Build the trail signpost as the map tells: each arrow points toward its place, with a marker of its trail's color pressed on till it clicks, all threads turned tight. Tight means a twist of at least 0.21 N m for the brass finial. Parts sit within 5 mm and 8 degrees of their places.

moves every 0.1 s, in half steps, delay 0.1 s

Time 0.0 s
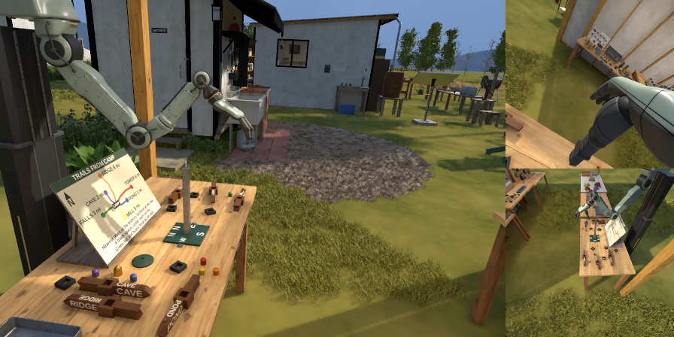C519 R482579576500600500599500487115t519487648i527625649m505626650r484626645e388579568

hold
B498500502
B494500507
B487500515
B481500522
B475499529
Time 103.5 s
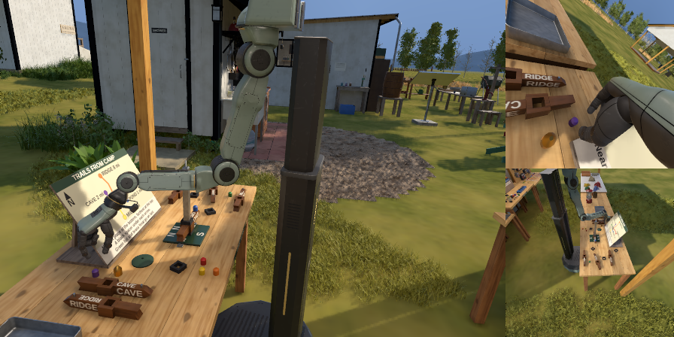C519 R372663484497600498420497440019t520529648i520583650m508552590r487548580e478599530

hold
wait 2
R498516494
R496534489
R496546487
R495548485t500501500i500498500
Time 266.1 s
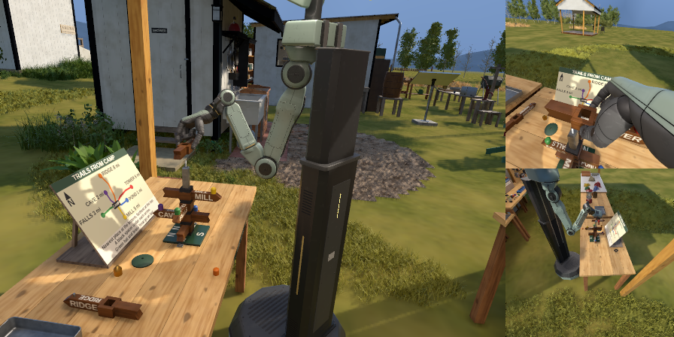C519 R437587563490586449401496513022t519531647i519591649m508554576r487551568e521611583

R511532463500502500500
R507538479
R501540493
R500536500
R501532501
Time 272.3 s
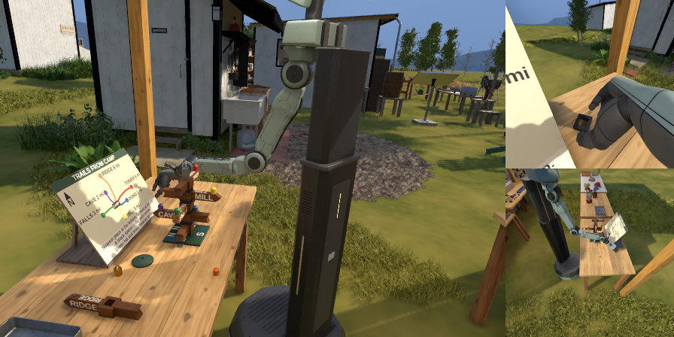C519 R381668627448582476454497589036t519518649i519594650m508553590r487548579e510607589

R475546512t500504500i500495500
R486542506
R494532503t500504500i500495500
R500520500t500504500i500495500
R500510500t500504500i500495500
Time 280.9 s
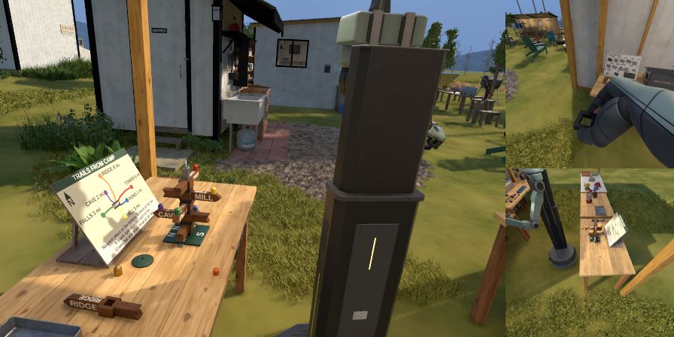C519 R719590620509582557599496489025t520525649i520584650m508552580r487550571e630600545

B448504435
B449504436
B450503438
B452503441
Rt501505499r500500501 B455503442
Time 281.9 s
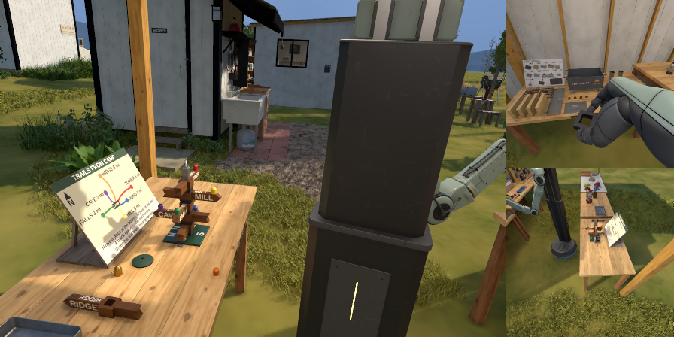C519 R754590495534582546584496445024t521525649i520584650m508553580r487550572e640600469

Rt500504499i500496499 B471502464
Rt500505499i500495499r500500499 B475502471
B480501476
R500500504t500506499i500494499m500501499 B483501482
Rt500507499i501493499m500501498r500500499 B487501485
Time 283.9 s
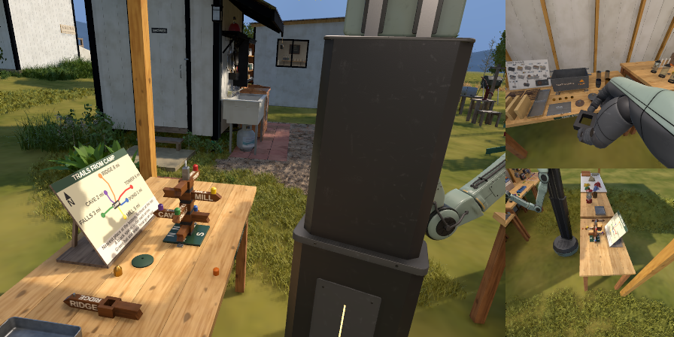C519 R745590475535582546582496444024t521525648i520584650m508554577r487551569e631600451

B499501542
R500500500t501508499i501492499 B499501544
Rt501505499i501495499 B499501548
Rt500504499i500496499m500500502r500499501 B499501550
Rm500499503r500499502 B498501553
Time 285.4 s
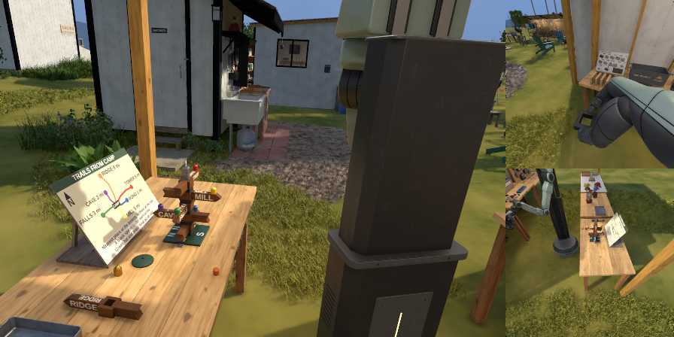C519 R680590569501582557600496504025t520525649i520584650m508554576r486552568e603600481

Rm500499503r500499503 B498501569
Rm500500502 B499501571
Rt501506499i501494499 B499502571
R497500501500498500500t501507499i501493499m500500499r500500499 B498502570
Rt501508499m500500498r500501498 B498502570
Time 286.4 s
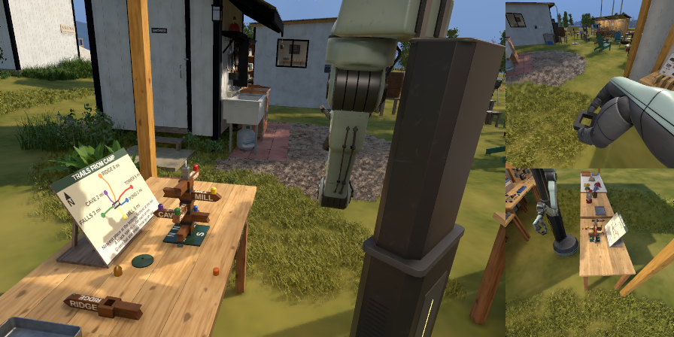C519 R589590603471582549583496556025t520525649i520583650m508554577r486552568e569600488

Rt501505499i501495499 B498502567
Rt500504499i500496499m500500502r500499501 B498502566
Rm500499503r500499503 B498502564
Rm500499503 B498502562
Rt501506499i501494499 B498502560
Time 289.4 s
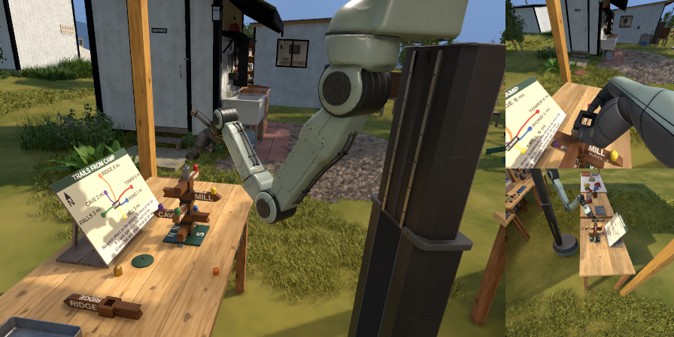C519 R446590551443582510511496599024t521525648i520584650m508554578r486551569e521600462

Rt500508499i501492498
Rt500505499i500495499
Rt500504499i500496499m500499502r500500502
Rm500499503r500499503
Rt500506499i500495499 B500500500
R504500504t501507499i501494499r500500501
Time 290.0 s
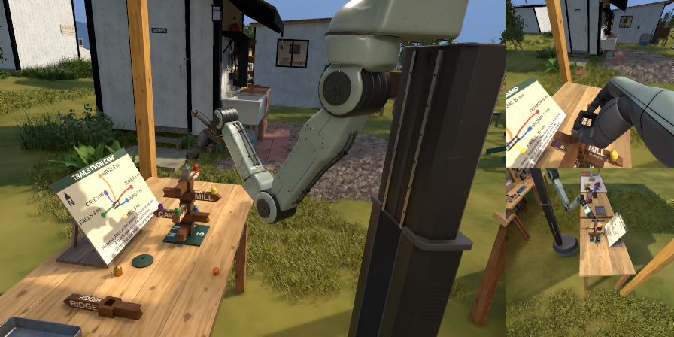C519 R446590551443582510511496599025t521525648i520584650m508553578r486551569e521600462

R507500510500502500500t501508499i501493499m500500499r500501499
R509500513t501509499i501492499m500501498r500501498
R507500510500502500500t500510499i501491499r500501498
R506500506i501490498m500501498r500500498
Rt500508499i501491498
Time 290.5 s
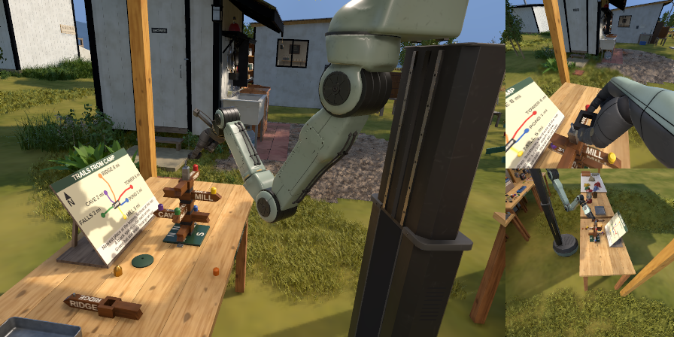C519 R448591554443582510512496599024t521525649i520584650m508554577r486552569e522600463

R500498500t500505499i500494499
Rt500504499i500496499m500499502r500499502
R500500500m500499503r500499503
Rm500499503
Rm500500502r500500502
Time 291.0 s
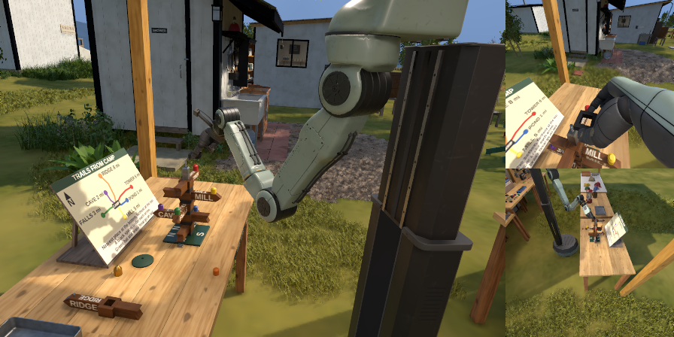C519 R448591554443582510513496599025t520525649i520584650m508553578r486551569e522600463

Rt501506499i501495499
Rt501507499i501493499r500500499
R488502499498502500500t501508499i501492499m500500498
R472504498t501509499i501491498m500500497r500501497
R460510496498500498500t500510499i501490498
R456520496496500498500t500508499i501492498
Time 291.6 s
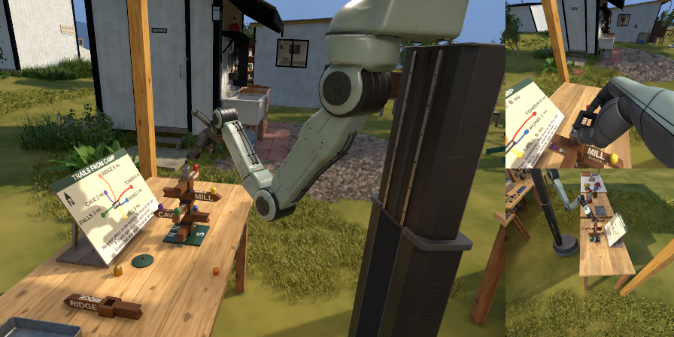C519 R445591554444582510513497599024t521525649i520584650m508553578r486551569e520599463

R468530498t500506499i500496499
R486538497t500505499m500500501r500499501
R498536498m500500502r500499502
R502532498t501506499i501493499
R502524500t501507499i501492499m500500499r500501500
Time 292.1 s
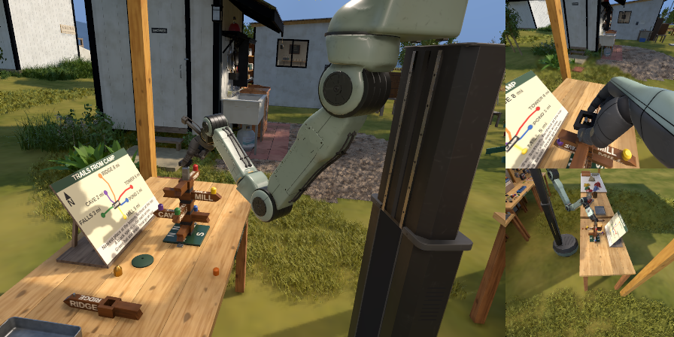C519 R438600553445583508513499599025t520525649i520584650m508553578r486551569e518599462

R500518500t501509499i501491499r500501499
R500512500i501491498r500501498
Ri501492498m500501499
Rt500505499i501495499
Rt500504499i500496499m500500502r500499502
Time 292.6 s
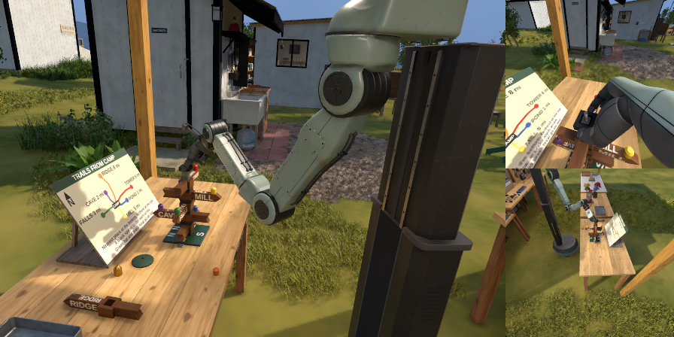C519 R439604553444583509513499599024t521525649i520583650m508554577r486552568e520600460

Rm500499503
R500510500t500505499r500499503
R500526500t500506499i501494499r500500501
R500538500t500507499i501493499m500500499
R500542500t500508499i501492499m500501498r500501498
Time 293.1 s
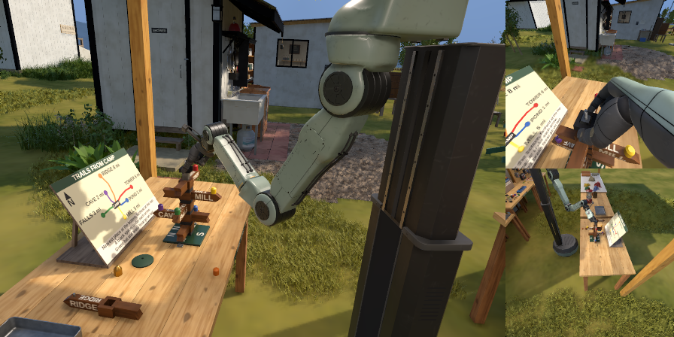C519 R439607553444583509513499599025t521525648i520584650m508553579r486551571e520601459

R500536498t500509499i501491499
R500522498t501510499i501490498m500500498r500501498
R500510500t501508499i501492498
Rt500505499i500495499
Rt500504499i500497499m500500502r500499501
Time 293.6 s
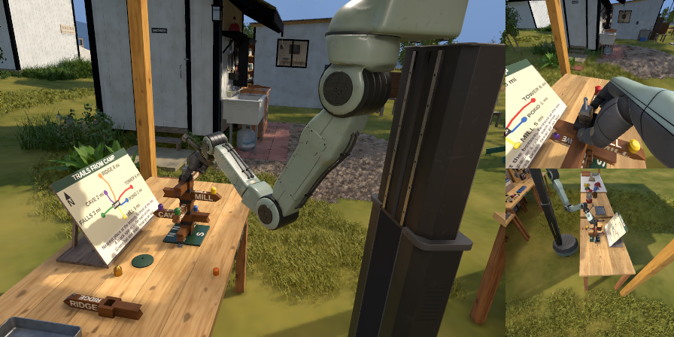C519 R438615553444583509513499599024t520525649i520583650m508554577r486552568e522602457

Rm500500503r500499502
Rt500505499i500496499r500499502
Rt500502500i500498500m500499500r500500501
Rt500500501i500500501m500500498r500501498
R500498500t500499500r500501498
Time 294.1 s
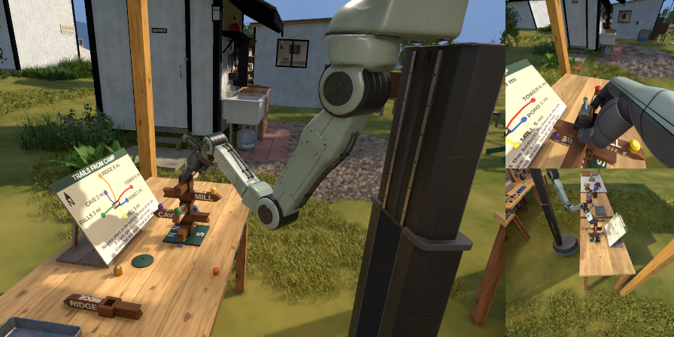C519 R438615553444583509513499599025t521524649i520584650m508553579r486551570e522602457

Rt500499500i500501500
R508492496500498500500
R520482493500496498500t500498500i500502499
R531482486500488496500t500495500i500506500m500500501r500499501
R539490476498480494500t499501500i500503500m500499509r500497509
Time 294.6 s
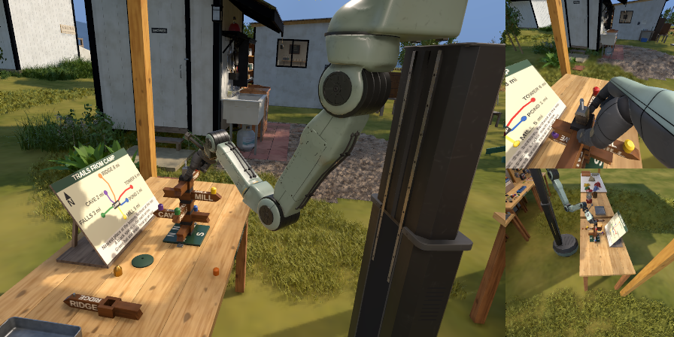C519 R441612552445583507511498599029t521522649i520586650m508553577r486552568e523603457

R544498470499474490500t499506500i500496500m499499513r500497511
R546506466501468488500i500495500
R546516462501466488500t499506500i500495500
R544518462501466488500m500500501
R540522462503466488500t500507499i500493499m500500497r500500498
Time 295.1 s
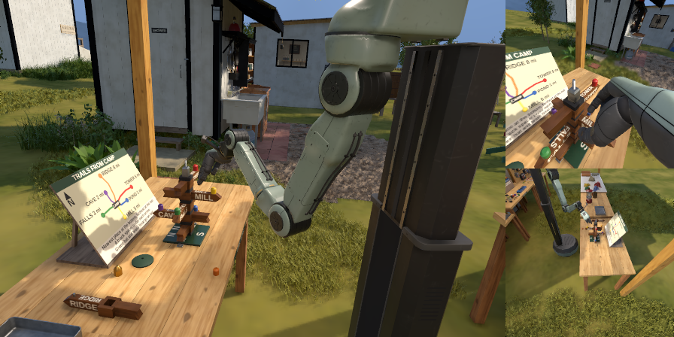C519 R454614542454588494483498598022t519528649i520585650m508552590r486549579e531606454

R538526462503466488500t501500500i500499500m500501500r500500501
R534530458503466488500t500499500
R532532458505464488500t500498500m500500502
R530540456507464488500m500500501
R527544453507466488500
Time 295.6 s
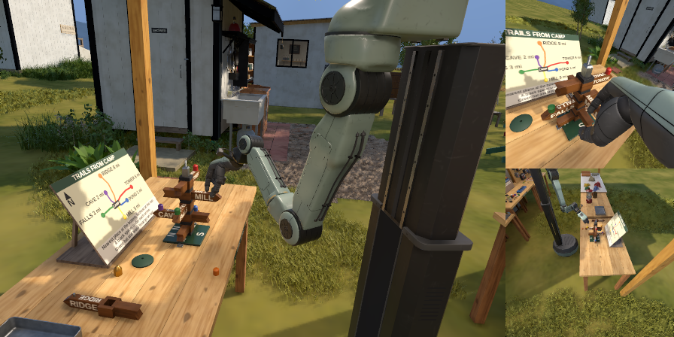C519 R464621532467593485454498589020t520529649i520584650m508553589r486549580e538609448

R523550449507466490500
R519554449507466490500
R517556449506466492500
R513554449508466492500
R513552451508466492500
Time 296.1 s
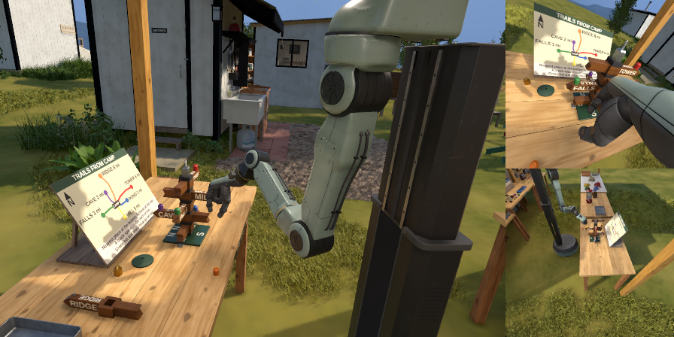C519 R471637516482597484425497566020t520529648i520584650m508552589r486549580e544612438

R513550451508466492500
R511548453510466495500
R510544455510466497500
R511542453510466497500
R510542455510466497500
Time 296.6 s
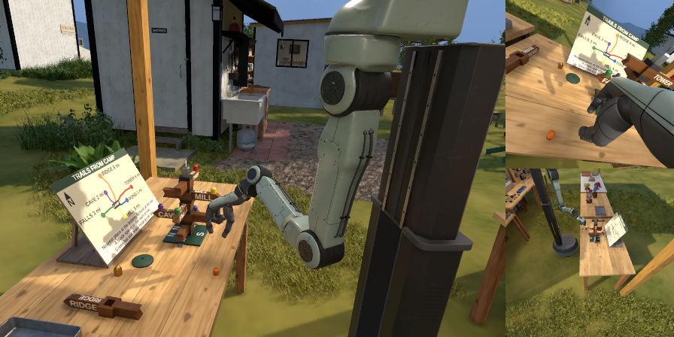C519 R475649504492599489409497540020t520529648i520584650m508552589r486549580e549614429

R510538458510468497500
R510534462510472499500
R508528468508476498500
R505524474506480498500
R503516482504486500500
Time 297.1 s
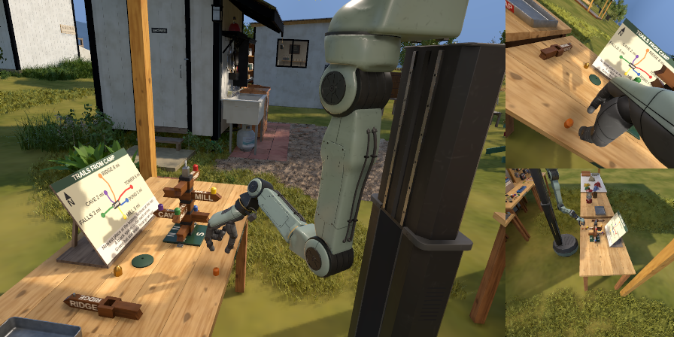C519 R478660493497600498401497510020t520529648i520584650m508552589r486549580e553614422

R503512486502490500500
R502506492
R502502498500498500500
R500500500
hold
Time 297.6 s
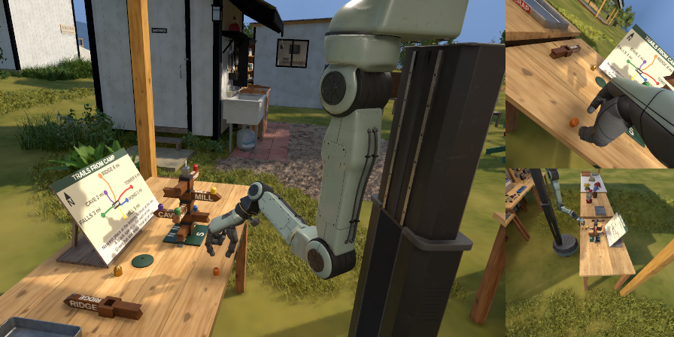C519 R478662490497600500400497503020t520529648i520584650m508552589r486549580e554614421

R500500500
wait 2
R496516498
R490532495
R486544495
R484550495t500501500i500498500
R490548495t500504500i500495500
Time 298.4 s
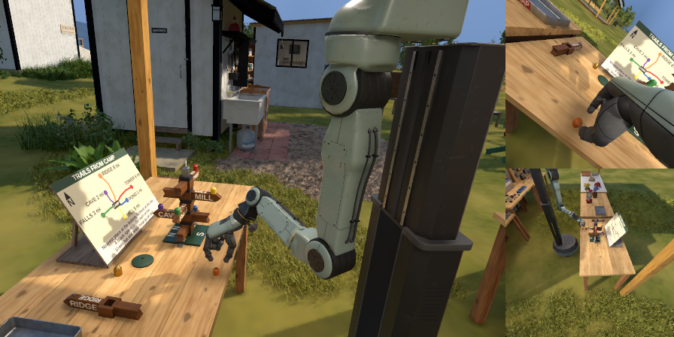C519 R476669490497600499400497503020t520529648i520584650m508552589r486549580e554614421

R496540496502500500500
R498528498t500504500i501495500
R500520500t500503500i501495500
Rt500503500i501495500
R500502500t500503500i500495500
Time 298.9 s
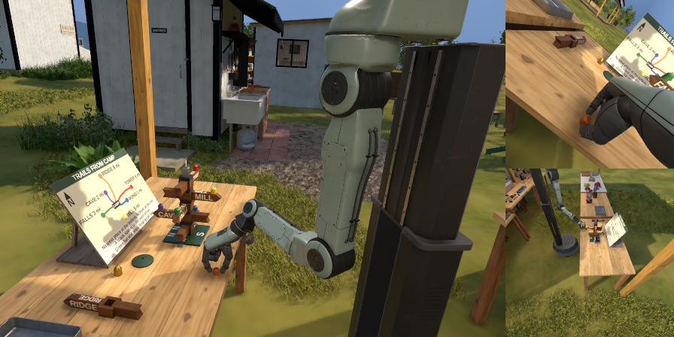C519 R475678489497600500400497503013t520534648i521578650m508552590r486549580e553614421

Rt499503500i500495500
Rt500499500i500499500
Rt500506499i501493498m500500499r500500498
Rt502513496i502487495m500500496r500500496
R500498500t502518495i503484494
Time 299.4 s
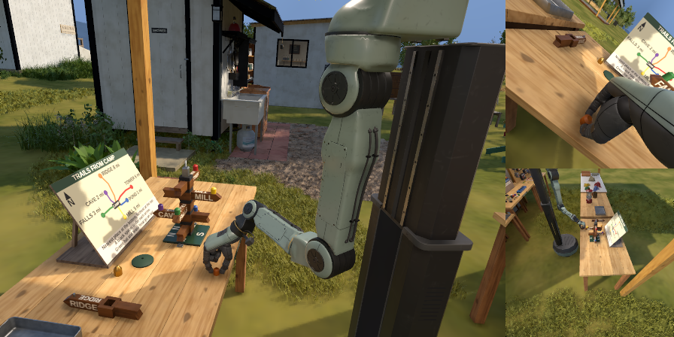C519 R475679489497600500400497503009t519535649i521573650m508553590r486549580e553614421

R496484498500502500500m500500496r500500496
R492466496t502518495i503484495m500500496r500500497
R479452489500506500500i502484495m500500496r500500497
R463442482500512500500m500500496r500501497
R443438475500518500500
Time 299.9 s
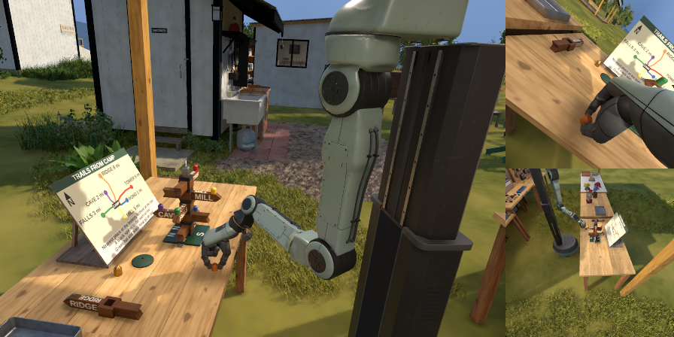C519 R472672488497600500400497506006t519537648i522572650m508553583r486549574e554614420

R428440468500522500500m500500496r500501497
R418446463500524502500
R412452461500526502500m500500497r500501497
R410456459500526502500t503517495m500501497r500501497
R412458459500526502500
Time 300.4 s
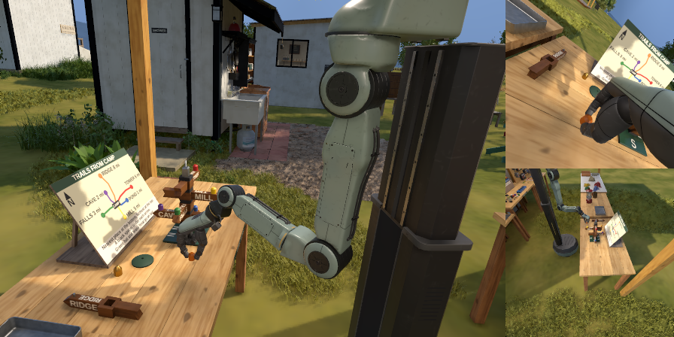C519 R452657479497600501404497527006t519537648i522572650m508553578r486550570e551614423

R412458459498526502500
R410458461498528502500
R410460461500528500500
R410460461500526500500
R410458461500526502500
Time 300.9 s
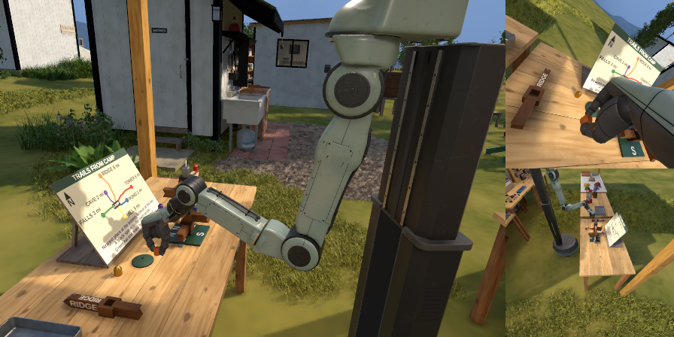C519 R427645468498600502414497551007t520537648i522572650m508554576r486551567e535612428

R410458461500528502500
R410458461500528500500
R410458463500526500500
R410458463500526502500
R412460463500526502500
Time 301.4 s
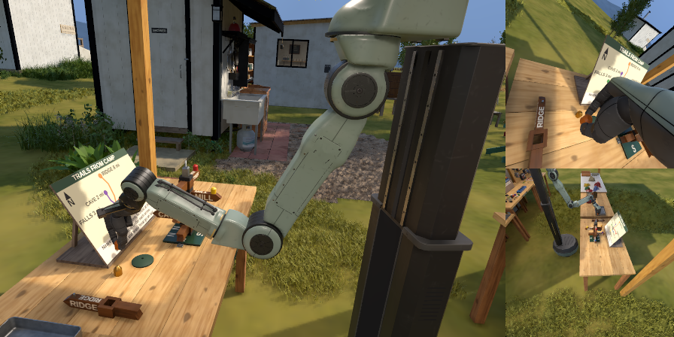C519 R402634457498600503431497572007t520537648i522572650m508554576r486551567e508603427

R420462466500524500500
R430466470500522500500
R443472477500518500500
R455478482500512502500
R469484486500508502500
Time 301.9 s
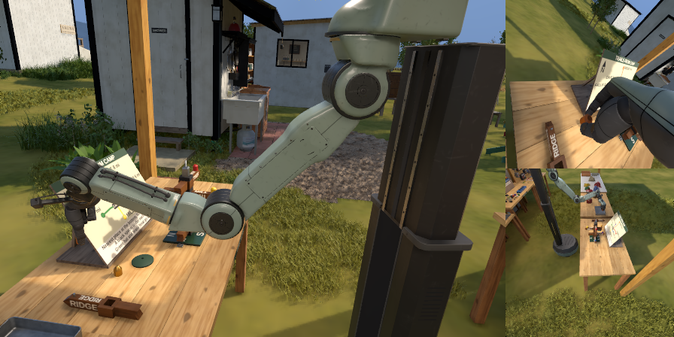C519 R381624448499600503449497586007t520537648i522572650m508554576r486551567e484587422

R478488491500506500500
hold
hold
hold
R500500500
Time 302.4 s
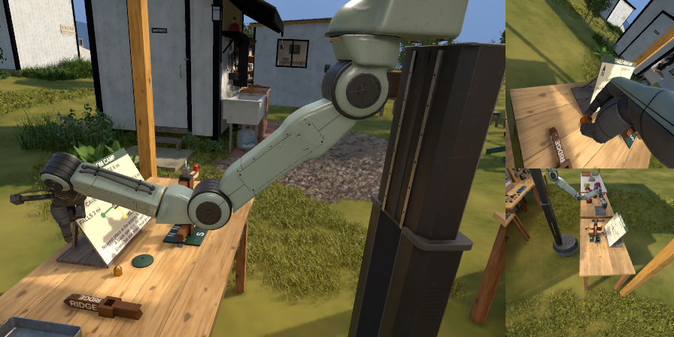C519 R375621446499600503453497588007t520537648i522572650m508554576r486551567e479582420

hold
R500506500e500508500
R500518500e500518500
R500530500e500530500
R500538500e500538500
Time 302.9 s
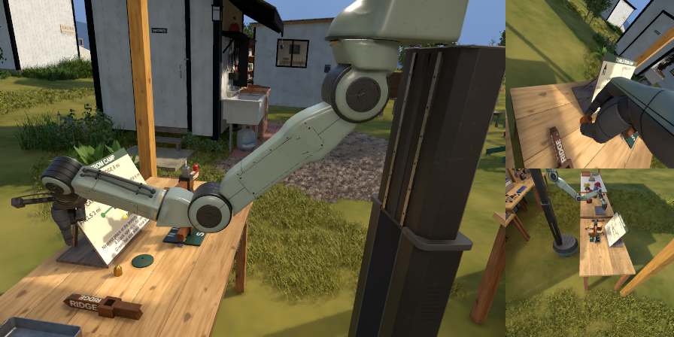C519 R375624446499600503453497588007t520537648i522572650m508554576r486551567e479584420

R500548500e502544500
R500554500t504517495r500501500e502544500
R500548500e502542500
R500538500e502540500
R500534500e500540500
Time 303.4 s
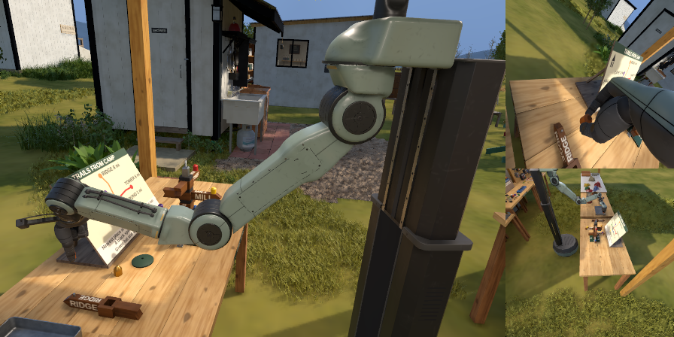C519 R375638446499600503453497588007t521537648i522572650m508554576r486552567e479595420

R500540500e500542500
R500542500e500542500
R500540500e500542500
R500540500e500542500
R500542500e500542500
